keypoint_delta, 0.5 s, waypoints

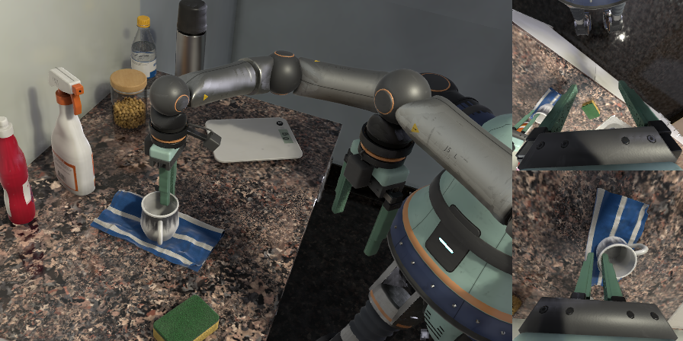R -83 702 742, 1 100 -1, -26 -1 -96, 15. L 221 536 540, 0 100 0, 43 0 -90, 80. Camera 1684, 8 64 77, 99 -13 0

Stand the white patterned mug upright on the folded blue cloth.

R500498500503500513497500487 L500500500
